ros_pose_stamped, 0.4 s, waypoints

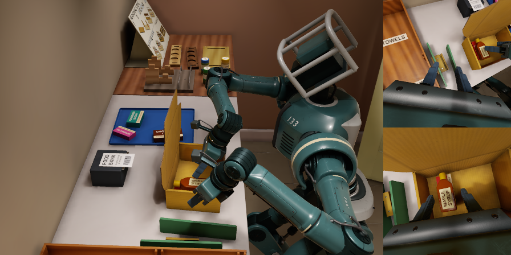R 418 93 112, 47 -3 -88, -8 -100 -1, 65. L 407 360 224, 47 -34 -82, -58 -81 0, 41. Base. Camera 380 1213 1005, 4 -84 -55, -100 -5 -1
right_pose: {position: {x: 0.4176, y: 0.0928, z: 0.1117}, orientation: {x: 0.970, y: -0.038, z: 0.242, w: 0.004}}
right_gripper: {position: 0.0651}
left_pose: {position: {x: 0.4069, y: 0.3601, z: 0.2238}, orientation: {x: 0.907, y: -0.292, z: 0.288, w: 0.095}}
left_gripper: {position: 0.0406}
base: {forward: 0.0000, left: 0.0000, turn_left: 0.000}

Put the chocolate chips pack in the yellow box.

right_pose: {position: {x: 0.4218, y: -0.0662, z: 0.1210}, orientation: {x: 0.971, y: 0.003, z: 0.240, w: -0.005}}
right_gripper: {position: 0.0710}
left_pose: {position: {x: 0.4068, y: 0.3596, z: 0.2240}, orientation: {x: 0.907, y: -0.292, z: 0.288, w: 0.094}}
base: {forward: -0.0001, left: 0.0000, turn_left: 0.000}
